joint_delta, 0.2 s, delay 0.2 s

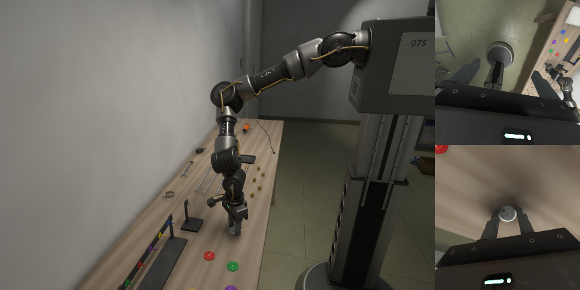R joints 8 69 -54 89 -44 -20 -40, 267 -543 12, 0 0 -100, -74 -67 0, 37. L joints 147 -10 -119 83 -54 60 -172, 455 -48 632, 0 0 -100, 0 -100 0, 110. Torso joints 933. Camera 987 -377 675, -88 -27 -40, -28 96 -3

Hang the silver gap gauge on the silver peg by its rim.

R500528507543483497528497
